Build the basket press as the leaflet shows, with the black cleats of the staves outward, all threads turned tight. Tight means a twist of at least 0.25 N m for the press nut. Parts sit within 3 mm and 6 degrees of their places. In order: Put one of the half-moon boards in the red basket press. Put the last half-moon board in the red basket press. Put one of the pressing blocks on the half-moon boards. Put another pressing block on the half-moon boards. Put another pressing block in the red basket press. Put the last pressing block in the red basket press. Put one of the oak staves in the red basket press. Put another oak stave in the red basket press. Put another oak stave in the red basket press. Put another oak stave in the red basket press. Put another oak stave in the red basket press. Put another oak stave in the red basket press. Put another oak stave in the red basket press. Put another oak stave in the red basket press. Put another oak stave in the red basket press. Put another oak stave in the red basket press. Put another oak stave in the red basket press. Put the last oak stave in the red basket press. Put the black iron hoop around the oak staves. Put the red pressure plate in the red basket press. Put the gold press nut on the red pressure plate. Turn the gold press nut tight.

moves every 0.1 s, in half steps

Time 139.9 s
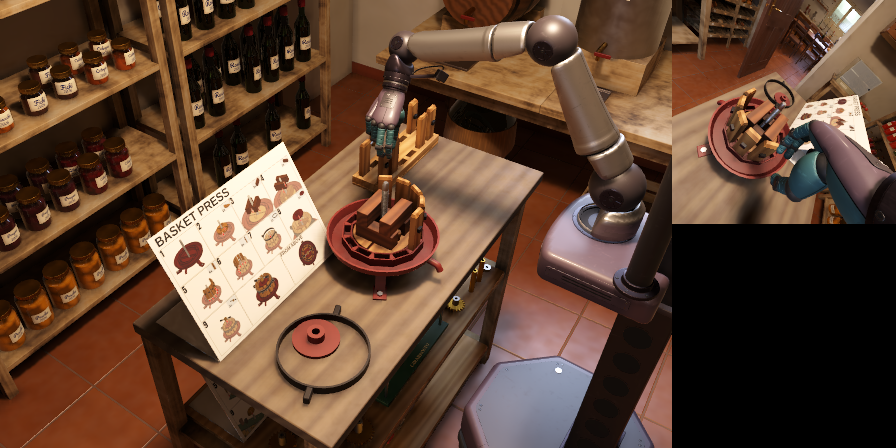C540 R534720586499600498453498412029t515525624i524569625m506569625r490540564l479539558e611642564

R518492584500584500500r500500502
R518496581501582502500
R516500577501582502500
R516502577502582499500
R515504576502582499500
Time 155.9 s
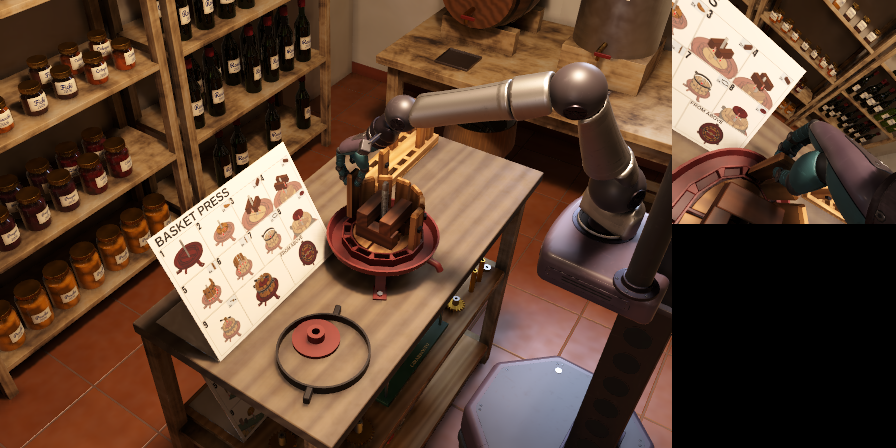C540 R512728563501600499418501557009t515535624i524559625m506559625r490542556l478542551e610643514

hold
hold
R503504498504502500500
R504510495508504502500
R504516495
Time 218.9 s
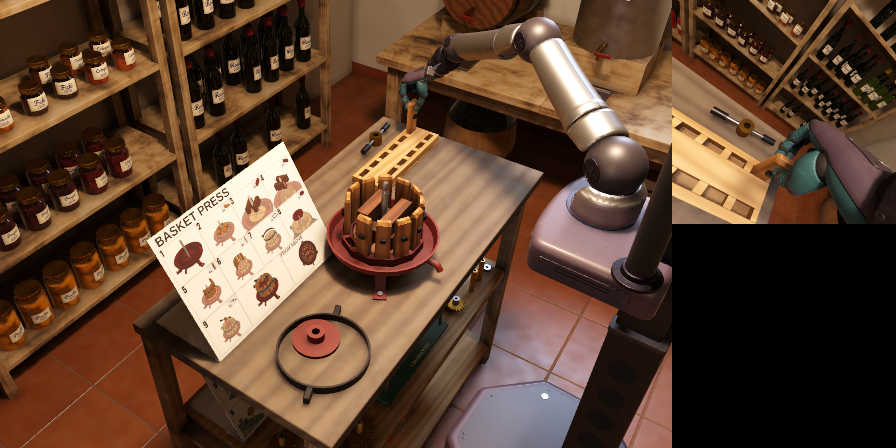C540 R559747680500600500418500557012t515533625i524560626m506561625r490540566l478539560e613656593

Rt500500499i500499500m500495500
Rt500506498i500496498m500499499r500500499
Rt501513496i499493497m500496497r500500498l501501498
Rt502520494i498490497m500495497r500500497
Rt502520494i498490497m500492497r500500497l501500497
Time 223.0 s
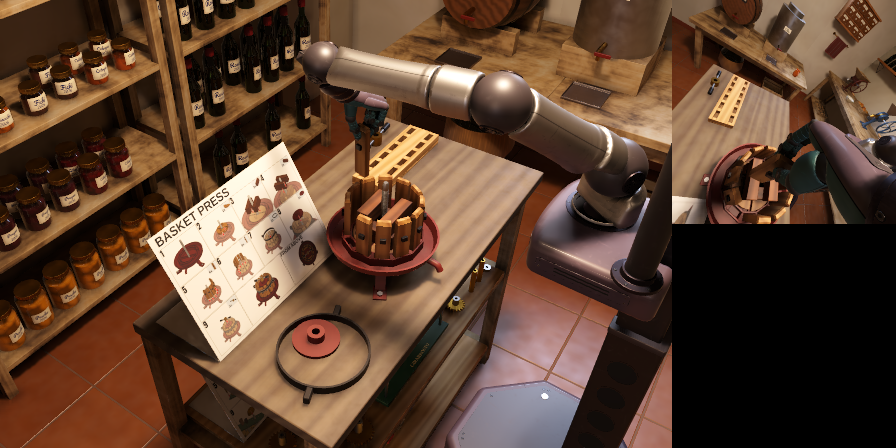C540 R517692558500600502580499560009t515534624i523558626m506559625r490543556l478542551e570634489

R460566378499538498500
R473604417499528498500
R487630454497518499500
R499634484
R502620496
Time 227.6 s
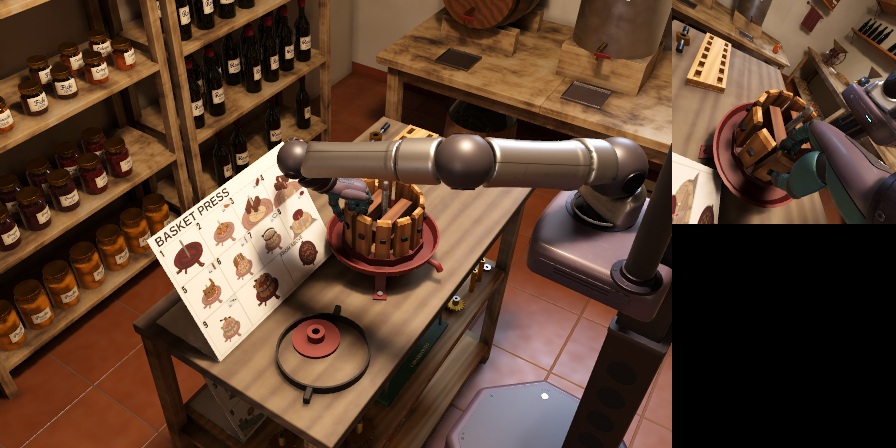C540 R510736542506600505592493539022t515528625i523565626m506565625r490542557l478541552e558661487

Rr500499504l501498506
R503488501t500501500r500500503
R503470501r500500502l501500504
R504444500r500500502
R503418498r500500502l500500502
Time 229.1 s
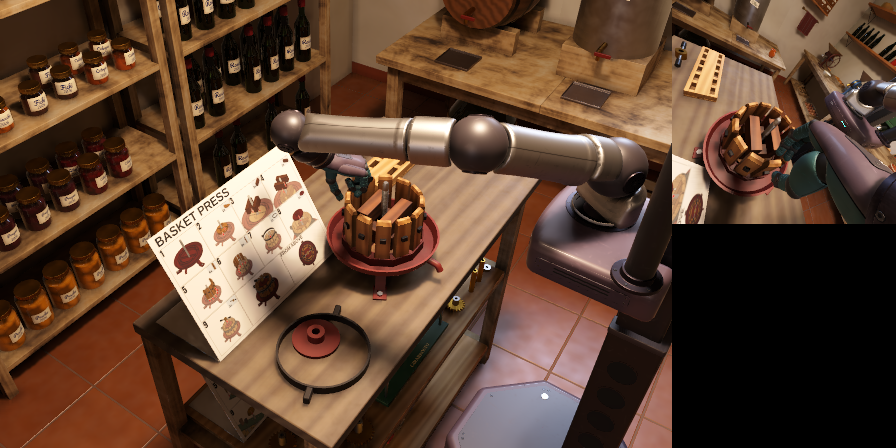C540 R509714534505600505592493539022t515529625i523566625m506565625r490540566l478539560e562651485

Rt500496501i500505502m499496498
Rt500483502i498519503m499484486
Rt500470501i495530501m499477466
Rt501465498i496532497m500482459
Rt500474496i494523495m501493467
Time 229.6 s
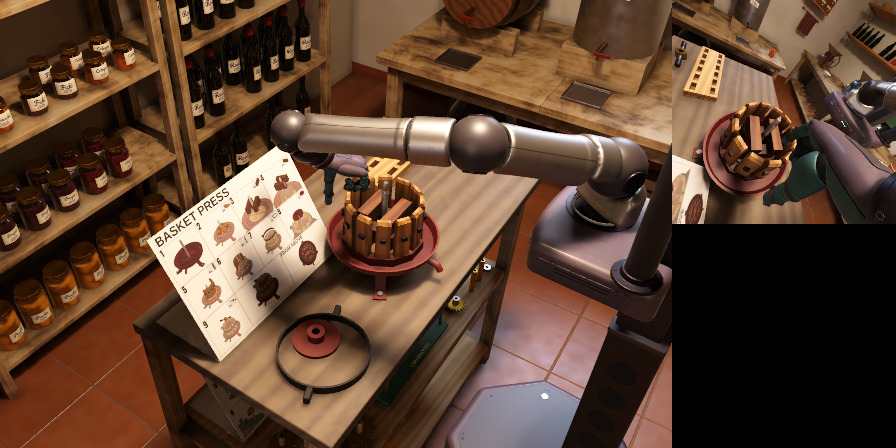C540 R509715534506600505592493539058t515497626i519598626m505542587r490540566l478539560e562651485

hold
Rt500494498m501500494
Rm500501496
hold
hold
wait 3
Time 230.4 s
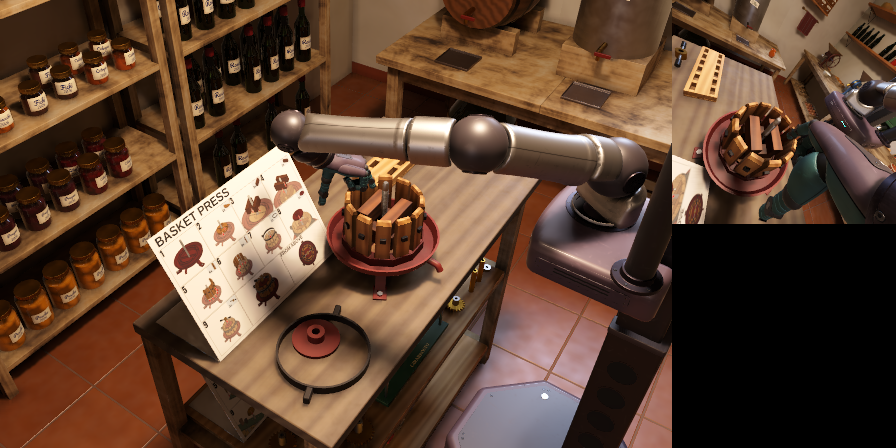C540 R509715534505600505592493539072t515488623i516606623m506543575r490540566l478539560e562651485

R500490486500488500500t500509502i499492502
R497484466500474500500t500518502i499481502
R493482441500454500500
R490486421498438501500t500512500i500487500
R489494412498426501500t500510500i500489500
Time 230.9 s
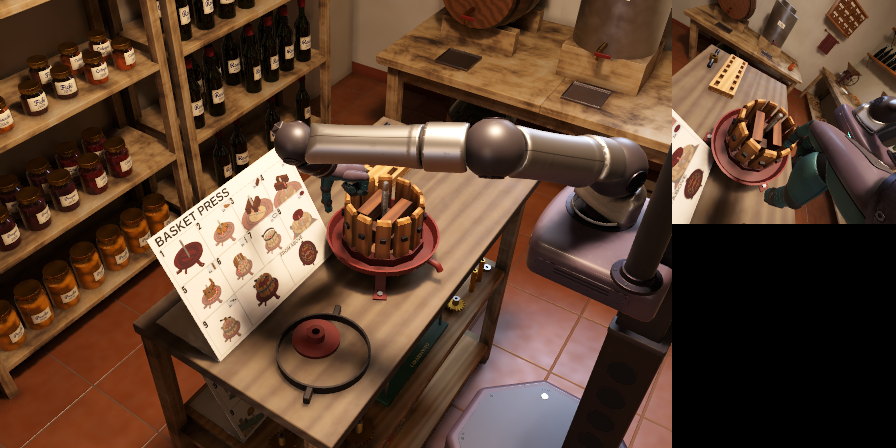C540 R507712524504600506578493562044t515506625i515586625m506543575r490540566l478539560e567648477

R490502414498422501500t500512500i500488500e564476419
R491518423500420500500t500512500i500488500
R491534434500418500500t500510500i500488500
R494548447500418500500t500509500i500495500
R496556457497418499500t500508500i500495500
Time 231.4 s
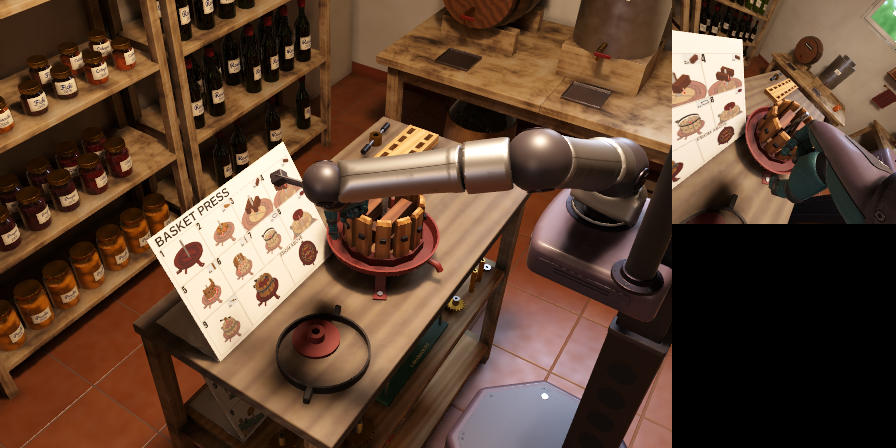C540 R504718509500600506529494595020t515521625i515571626m506543575r490540566l478539560e580643462

R497562466497418499500t500502499i500494499m500500499
R499566472499418498500t500503500i500497500
R500568478500418500500t501505499i501494499
R501570483500418500500t500502500i500501500
R501570487498418501500m500500501
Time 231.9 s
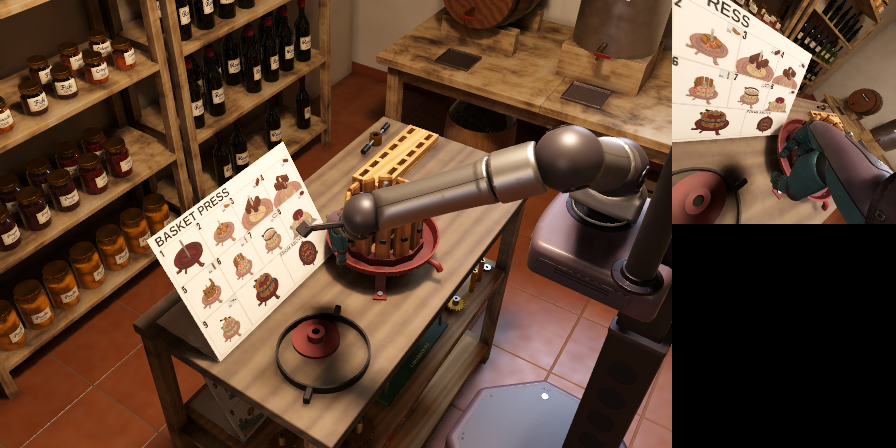C540 R503733504498600505470495595013t515527624i516566625m506543574r490540566l478539560e589639457

R500572488498418501500
R502574492498420501500
R500578493500420500500
R501582494499420498500
R500584496499422498500
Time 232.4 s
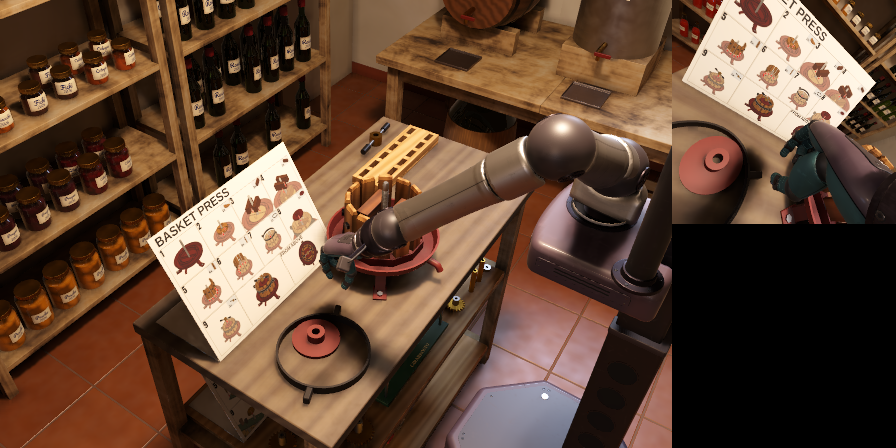C540 R503748502497600503425496566014t515526624i515568625m506543575r490540566l478539560e587636461

R501582497497430499500
R502574499498438501500
R503562501498452501500
R501548502498466501500
R501528502498482501500
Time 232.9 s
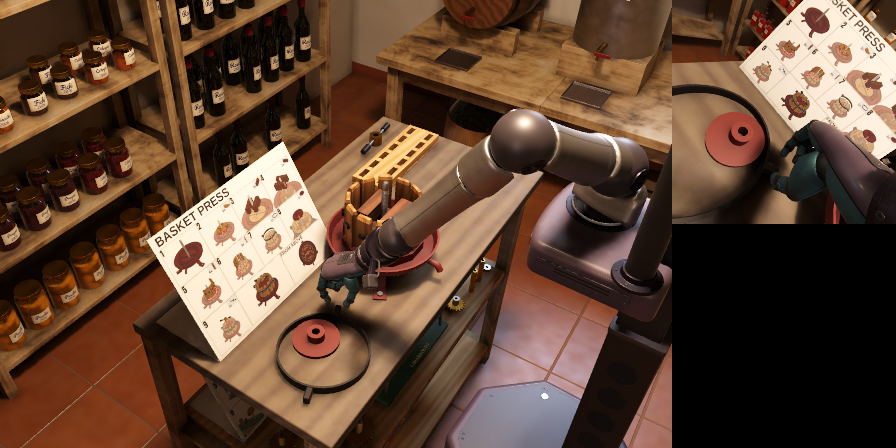C540 R503764502497600501404497527014t515526624i515568625m506543575r490540566l478539560e576640471

hold
R503502501
hold
R503498501500500500500
R503500501
R501516502t500507499i500494499m500500499r500500499l501500499
R501532502t500504500i500497500r500499500l501500500
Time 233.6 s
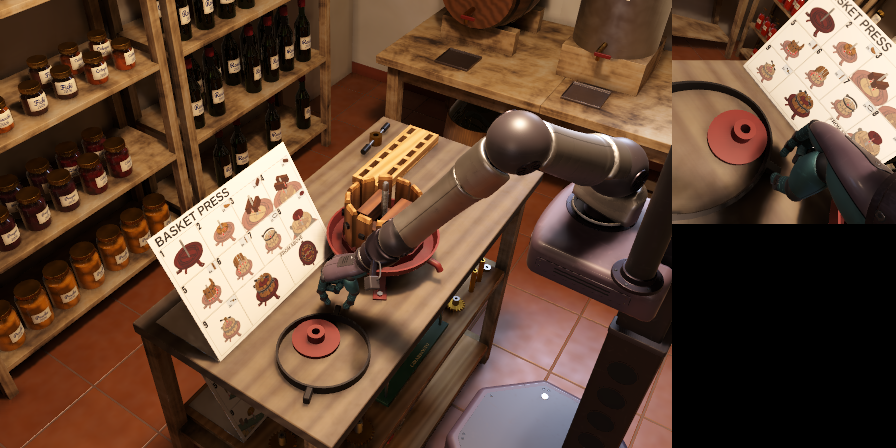C540 R503765501497600501403497525013t515527624i515567625m506543574r490540566l478539559e574642471

R501542502t501507499i501494499r500500499
R501540502t502518494i503483494m500500497r500500498l500501498
R503526501t500504499i500496499m500501500r500501500l500501500
Rt501512496i501490497m500500498r500500498l500500498
Rt501513496i502488496m500500497r500500497l500500498
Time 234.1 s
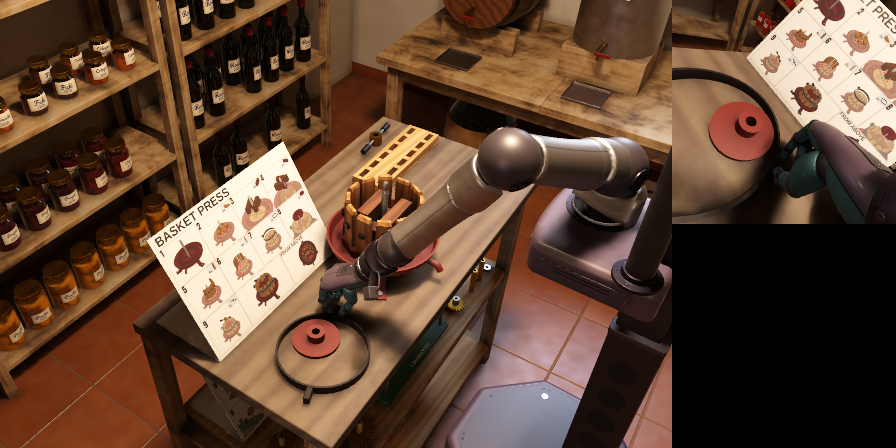C540 R503772502497600501403497525002t516535623i516560624m506544572r490541565l479540558e571648470

Rt502517493i503482493r500500497
Rt503528487i505473486m500500497r500500497l501500498
Rt503529486i505471485m500500497r500500497l501501498
Rt504530485i506469484m500500497l501501498
Rt504530485m500500497r500501497l500500498
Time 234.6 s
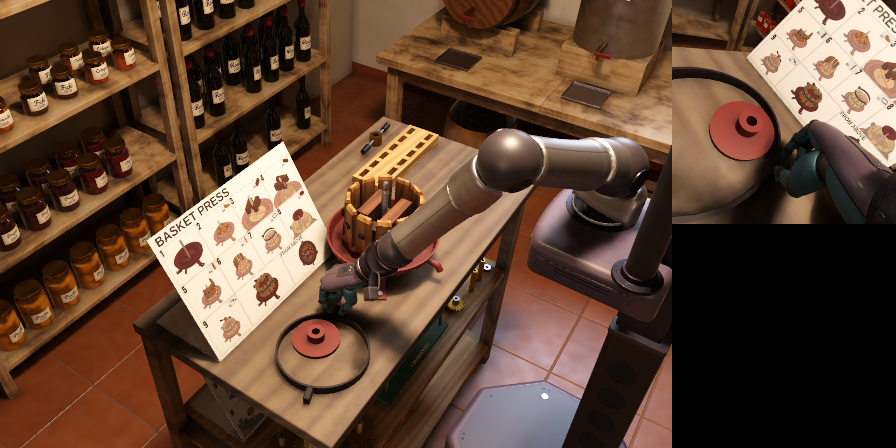C540 R502772502497600501403496525000t516537622i516559624m507544567r490540560l479540554e571648469

Rm500500497r500501497l500500498
Rt504531485m500500497l500500498
hold
R503498501m500501498r499501499l500501499
R503484498
R502464496
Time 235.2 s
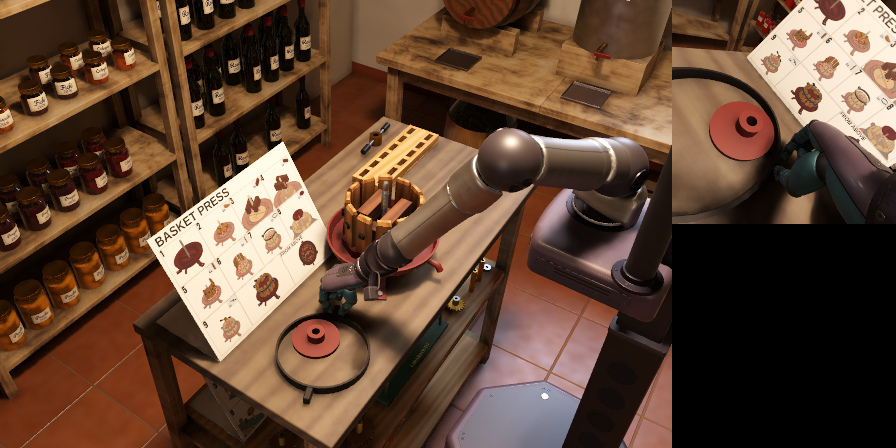C540 R503772502497600501403497525000t516537623i516559624m507544563r490542557l478541552e572648470

R499432491m500501500r500501499l500501499
R499404487
R498380478
R495368470
R491364460
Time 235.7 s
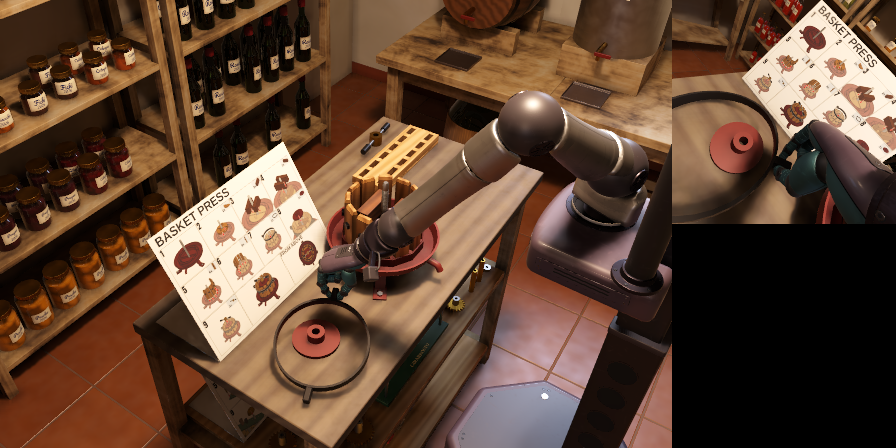C540 R502753498497600501403496525000t516537623i516559624m507545563r490543556l478542551e580631474

R490368452
R486372440
R484380430
R482392424e545460514
R482408419
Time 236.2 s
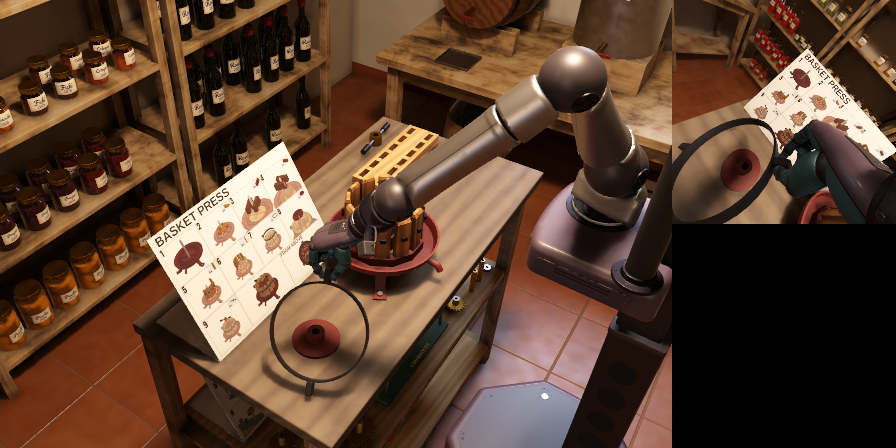C540 R498727485497600501403497525000t515537623i516559624m507545563r490543556l478542551e593617479

R484420423
R484424427
R487416442
R492404458498502501500
R504390495498510501500
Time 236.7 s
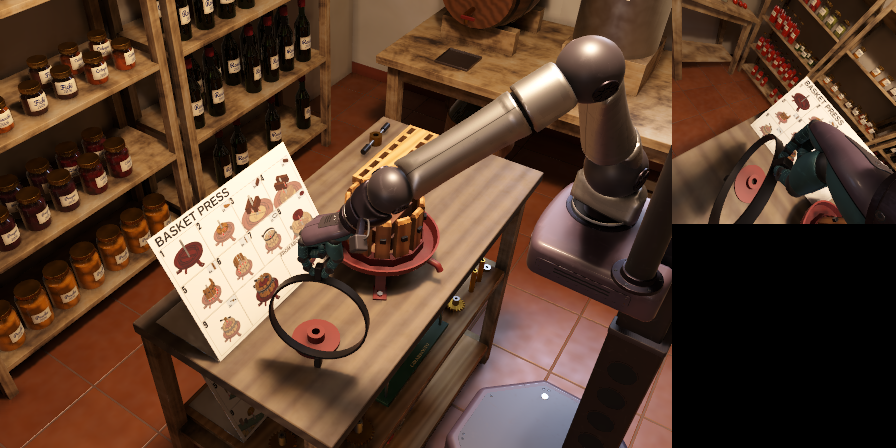C540 R495713472497600502403497526000t515537623i516559624m507545563r490543556l478542551e598613480

R517388534498520501500
R530400576498528501500
R537422602498530501500
R544446621500528500500
R546460627500526500500
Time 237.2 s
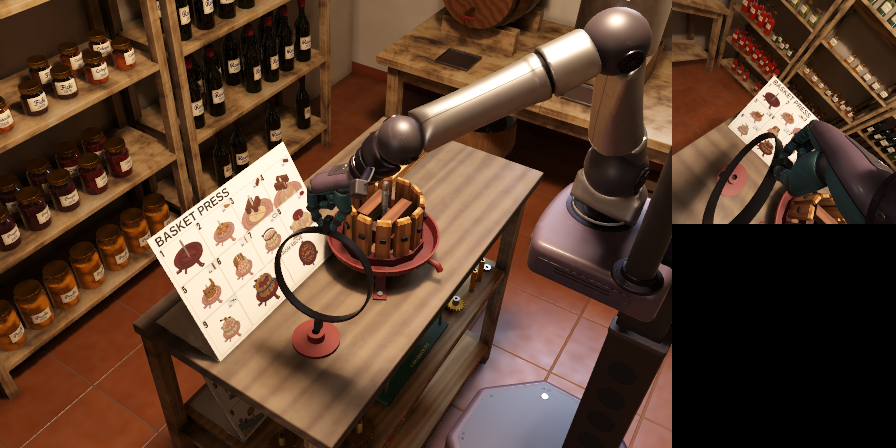C540 R499693483496600501409496540000t515537623i516559624m507545563r490543556l478542551e609606488

R548470631500524500500
R547476629500522500500
R546480627500518500500
R545480623500514500500t504530485i506469483
R540482607
